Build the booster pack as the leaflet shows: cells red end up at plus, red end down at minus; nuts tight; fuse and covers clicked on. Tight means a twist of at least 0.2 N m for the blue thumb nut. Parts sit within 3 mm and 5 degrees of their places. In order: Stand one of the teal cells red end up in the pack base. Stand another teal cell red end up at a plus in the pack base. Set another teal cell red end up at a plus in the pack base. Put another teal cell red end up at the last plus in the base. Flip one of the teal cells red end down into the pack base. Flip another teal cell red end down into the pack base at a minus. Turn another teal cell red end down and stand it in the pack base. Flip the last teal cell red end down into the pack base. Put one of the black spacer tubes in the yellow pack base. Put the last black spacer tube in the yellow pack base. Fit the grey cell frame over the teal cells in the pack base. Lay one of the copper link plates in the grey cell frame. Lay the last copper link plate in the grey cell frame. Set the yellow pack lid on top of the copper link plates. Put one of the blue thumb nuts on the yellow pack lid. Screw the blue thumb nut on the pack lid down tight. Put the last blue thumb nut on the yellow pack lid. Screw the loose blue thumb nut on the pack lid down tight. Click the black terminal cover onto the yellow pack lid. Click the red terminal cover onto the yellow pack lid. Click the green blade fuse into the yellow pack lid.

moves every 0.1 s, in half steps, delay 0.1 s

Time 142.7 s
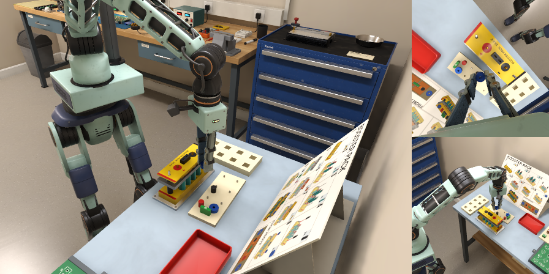C535 R497631409500600499438501579024e424521442

R444474484500390500500
R444478482502392500500
R447486481502394502500
R448496483500398502500e441512478
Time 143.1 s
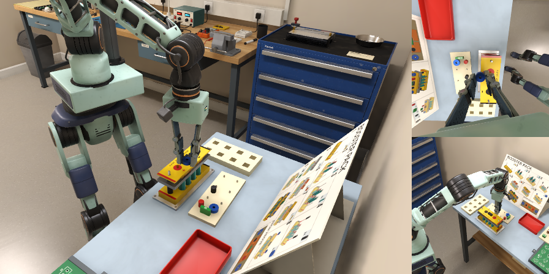C535 R485626405499600499400499509024e411520439

R456506487500410500500e447516479
R469516490502440500500
R487520495502468500500
R496514499
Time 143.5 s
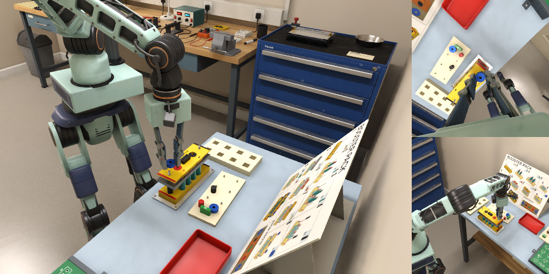C535 R477628403499600500412499453024e403524435

hold
R500500500498500500500
hold
R500500500
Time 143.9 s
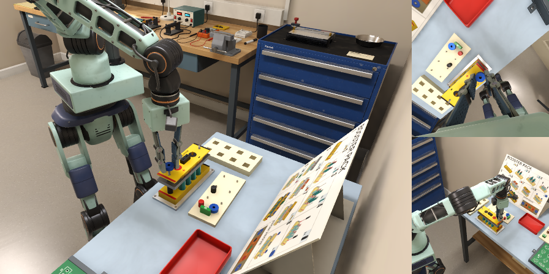C535 R477629403499600499413499451024e403524435

hold
R498504500502500500500
R500508500
R500510500
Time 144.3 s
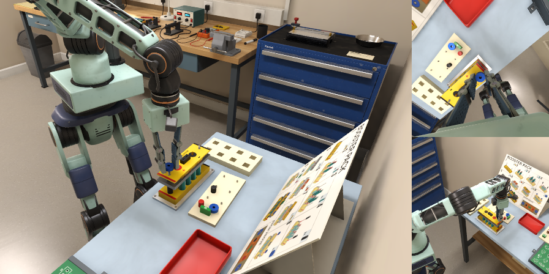C535 R477630403499600500413499451024e403524435

R500512502
R500512502
R500512500
R500512500
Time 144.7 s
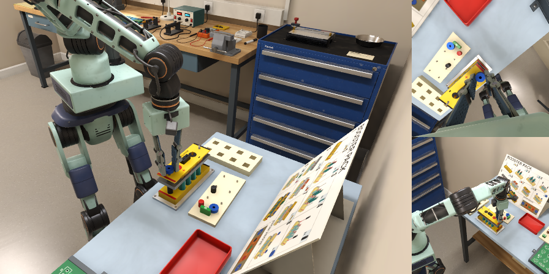C535 R476632403499600500413499451024e403525434

R500510500
R500500500
hold
hold
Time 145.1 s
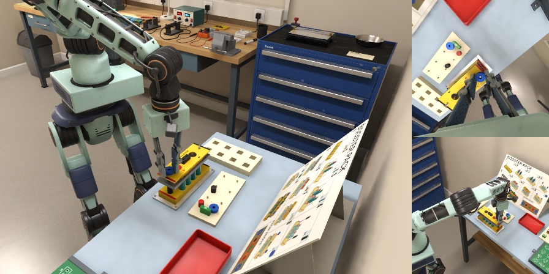C535 R476633403499600500413499451024e403525434

hold
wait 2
R500500500500520500500
R500500500500542500500
R500500500500572500500
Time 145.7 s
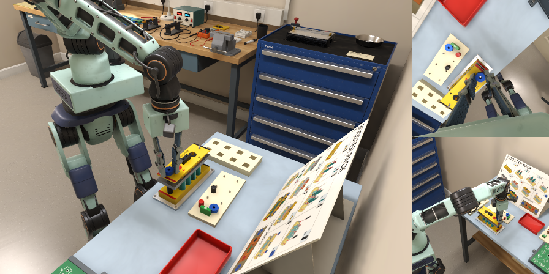C535 R476633403499600500406499465024e404524435

R500500500500596500500
R500500500500612500500
R500500500500614500500
R500500500500616500500e524480523
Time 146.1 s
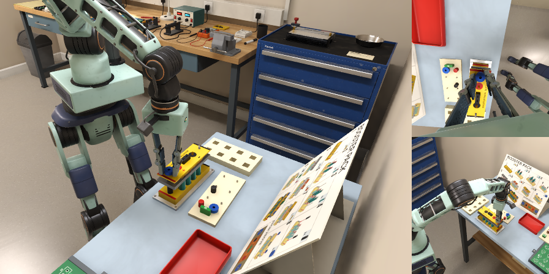C535 R476633403500600500409500542024e410519440

R500500500500614500500
R500500500500616500500
R500500500500614500500
R500500500500616500500
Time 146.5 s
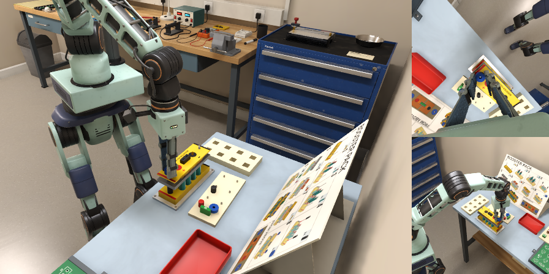C535 R476632403500600500483501599024e415515445

R500500500500614502500
R500500500500616502500e524488521
R500500500500616500500
R500500500500614500500
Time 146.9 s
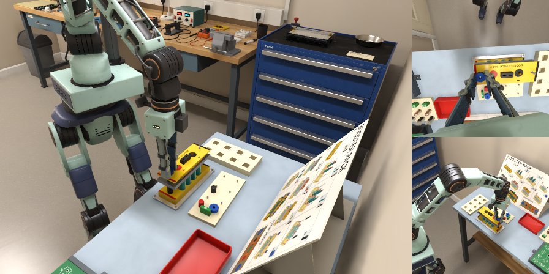C535 R476632403500600499565501576024e421512450

R500500500500614502500
R500500500500614500500
R500500500500616500500
R500500500500616502500
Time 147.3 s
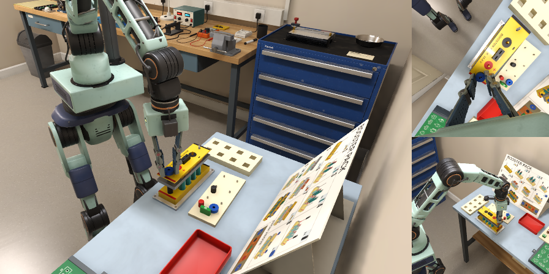C535 R476632403499600499599501511024e428511455

R500500500500614500500
R500500500500614500500e521498519
R500500500500616502500
R500500500500616502500
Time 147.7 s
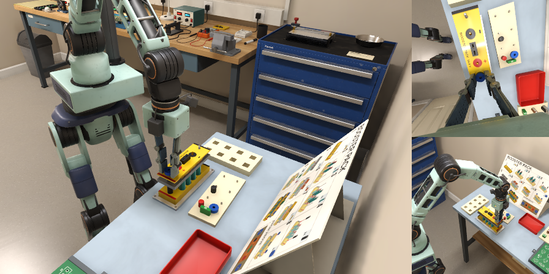C535 R476632403499600499573500432024e433510459

R500500500500614502500
R500500500500614502500
R500500500500608502500
R500500500500582502500
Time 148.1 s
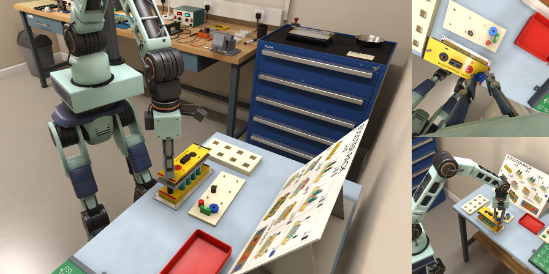C535 R476632403499600500497500400024e439511464

R500500500500550500510
R500500500500508500508
R500500500500468500500e486498491
R498500500500430500500
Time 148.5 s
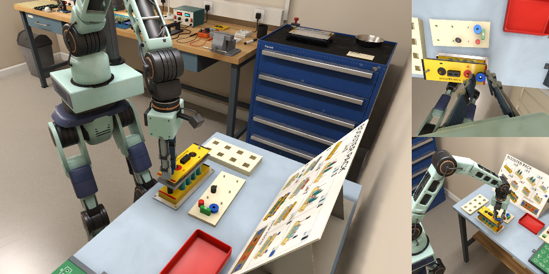C535 R477632403499600500488499401032e439511464

R498500500500404500500
R500500500500388500500
R500500500500384500500
R500500500500386500500
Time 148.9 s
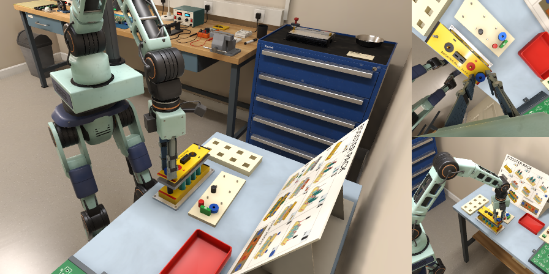C535 R476633403499600499561500421032e434510460

R500500500500384500500
R500500500500386500500
R500500500502386500500
R500500500502386500500e469504473
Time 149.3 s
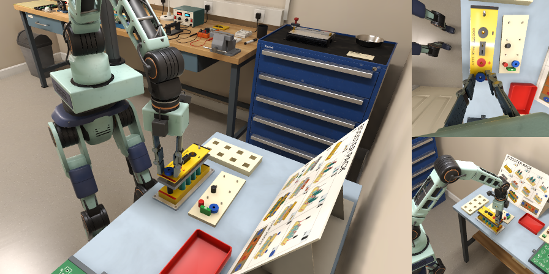C535 R476633403499600499600501496032e429511456

R500500500500386500500
R500500500500384500500
R500500500500384500500
R500500500500386500500
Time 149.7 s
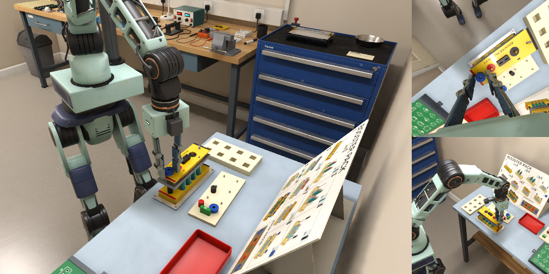C535 R476633403499600499568501573032e423512451

R500500500500384500500
R500500500502384500500
R500502500502384500500e468518469
R500502500500384500500
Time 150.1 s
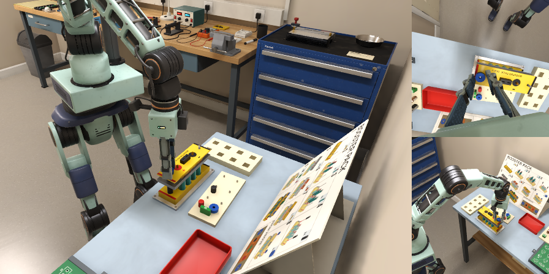C535 R476633403500600499488501599032e416514446

R500500500500384500500
R500500500500382500500
R500500500500384500500
R500500500500388500500
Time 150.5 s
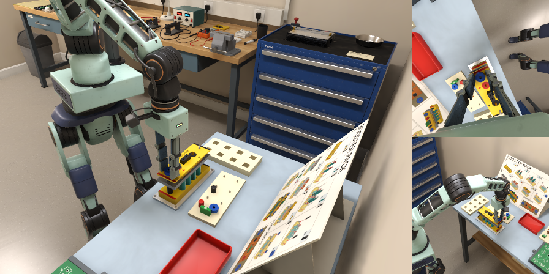C535 R476633403500600499416500555032e410518441

R502500500500386500500
R500502500500388500500e473528472
R500502500500394500500
R500500500500420500500
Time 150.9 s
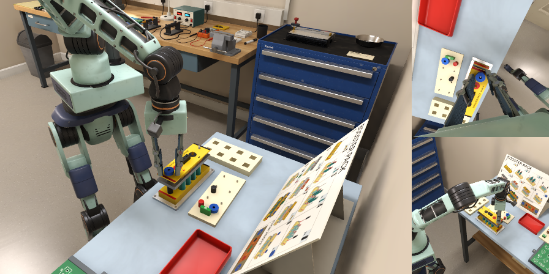C535 R476633403499600499403499475032e405523435

R502500500500444500486
R500500500500472500500
hold
hold
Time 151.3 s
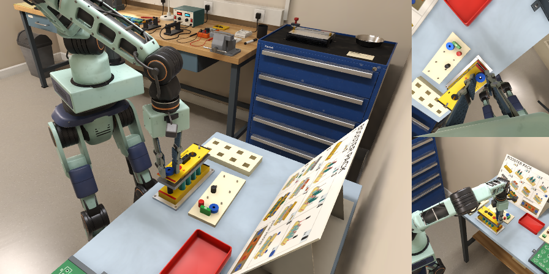C535 R476633403499600499413499451025e403525434

hold
hold
R500500500500500500490
hold
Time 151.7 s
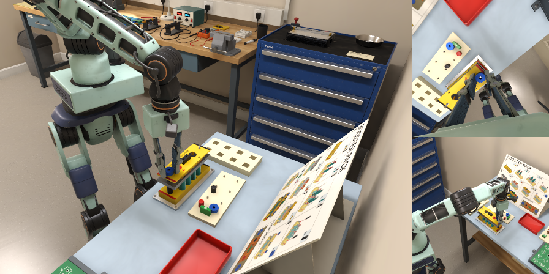C535 R476633403499600499413499451025e403525434

hold
hold
hold
R500500500500520500500
R500500502500544500500
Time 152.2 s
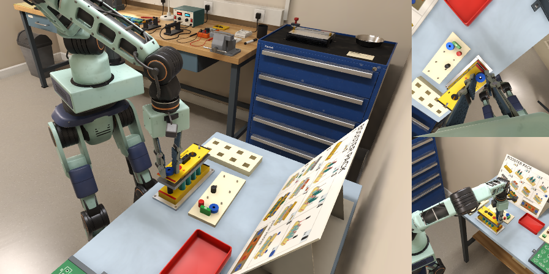C535 R476633403499600499412499452024e404525434

R500500502500574500500
R500500502500596500500e519482518
R500500502500608500500
R500500500500614500500
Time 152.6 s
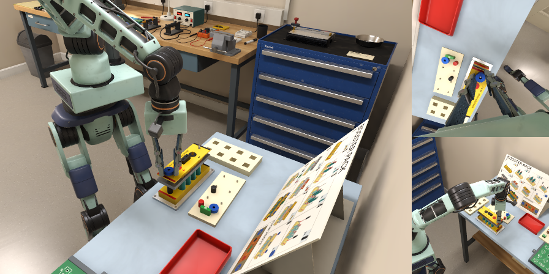C535 R476633403499600499402500520024e408521438

R500500500500616500500
R502500500500614500500
R502500500500618500500
R502500500500616500500
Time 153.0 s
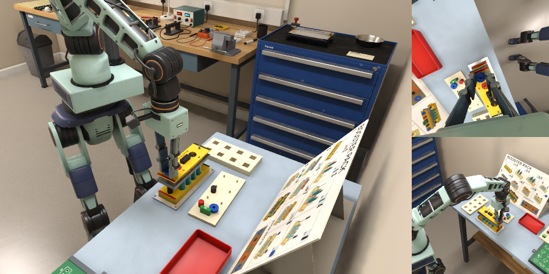C535 R476633403499600500443500582024e414516444

R500500500500616500500e522484521
R500500500500616500500
R500500500500614500500
R500500500498616500500
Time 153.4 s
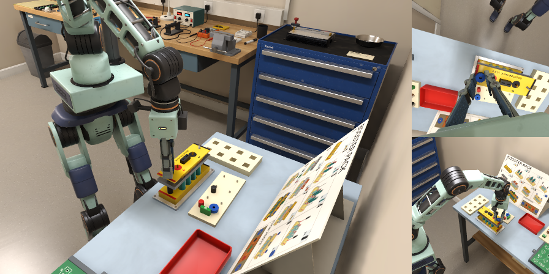C535 R476633403500600500526500597024e420513449

R500500500498616500500
R500500498500614500500
R500500498500614500500
R500500498500614500500e523496519
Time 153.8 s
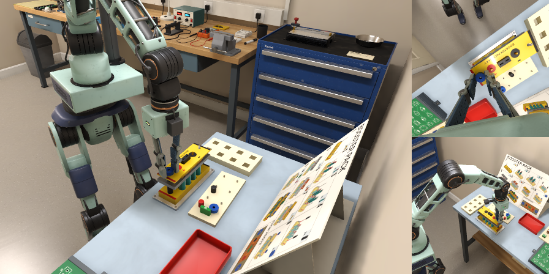C535 R476633403500600499591501542024e426511454

R500500498500616502500
R500500498500616502500
R498500500500616500500
R498500500500616500500
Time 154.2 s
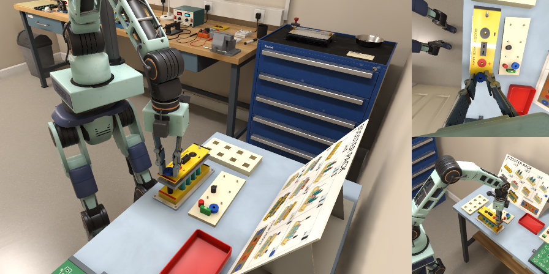C535 R476633403499600499591500458024e432510458

R498500500500614502500
R500500500500614502500e523502517
R500500500500614502500
R498500500500606502500
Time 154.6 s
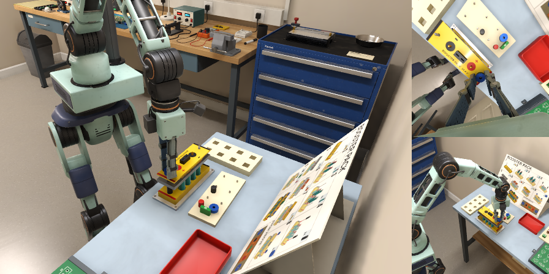C535 R476633403499600499527500404024e437511462

R500500500500580502500
R500500500500550500510
R500500500500508500507
R500500502500468500500
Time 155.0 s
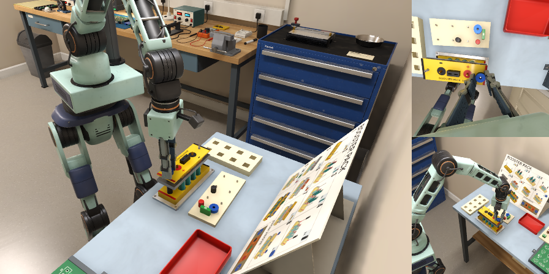C535 R476633403499600499477499403031e440511464

R500500502500430500500
R498500500500402502500
R500500500500388500500
R502500500500386500500
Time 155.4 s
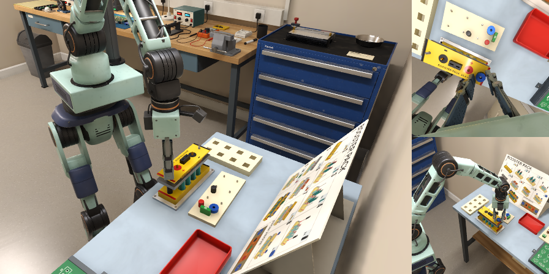C535 R476633403499600499533500406032e436510461

R500500500500384500500e470500476
R500500500500386500500
R498500498500386500500
R500500500500386500500
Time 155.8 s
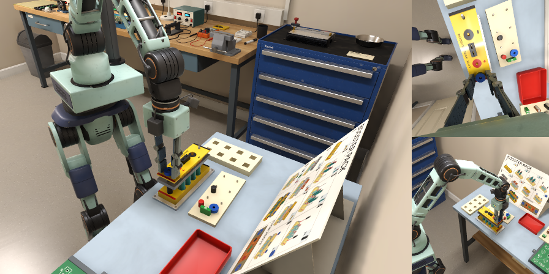C535 R476633403499600499593500463032e430510457

R502500500502384500500
R500500500502386500500
R500500500500384500500
R500502500500384500500e468508475
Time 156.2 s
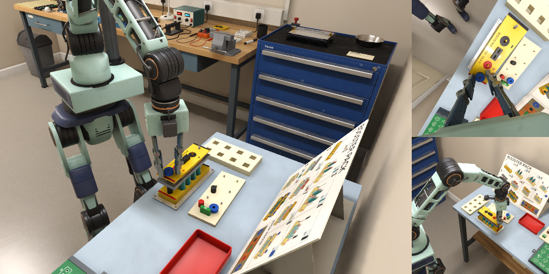C535 R476633403499600499588501548032e424511453

R500500500500384500500
R500500498500384500500
R500500502500384500500
R500500500500384500500
